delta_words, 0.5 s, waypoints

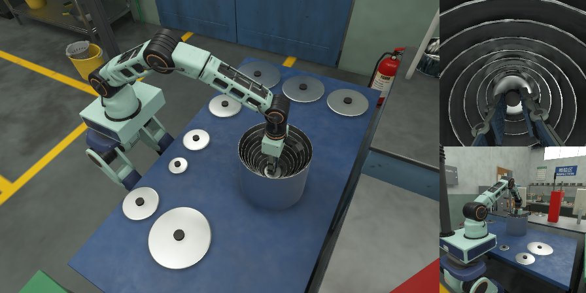R 113 869 611, 0 100 0, -41 0 -91, 22. Base. Camera 971, -7 77 64, 100 9 0

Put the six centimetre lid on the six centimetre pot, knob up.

R down 10 near 2 close 2
